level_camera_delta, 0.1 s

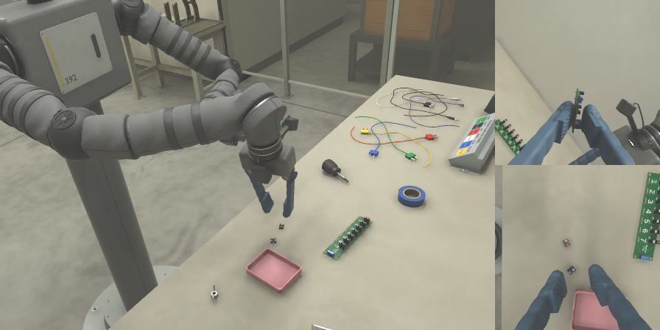R 12 566 685, 9 98 15, 90 -2 -43, 28. L 25 468 838, 81 -17 -57, -50 -72 -49, 9. Camera 1490, -5 55 83, 100 9 0

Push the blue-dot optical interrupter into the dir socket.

R488543490485458504500 L500500500500500500491
